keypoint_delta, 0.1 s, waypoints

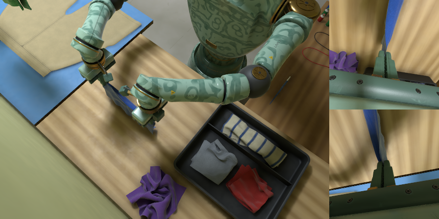R -206 797 467, 2 100 -1, -66 1 -75, 2. L -33 796 320, 1 100 0, 65 -1 76, 2. Base. Camera 933, 1 91 41, 100 -1 0

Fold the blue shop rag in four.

R500501500497499497502499504 L500501500497499496503499503 B500500501
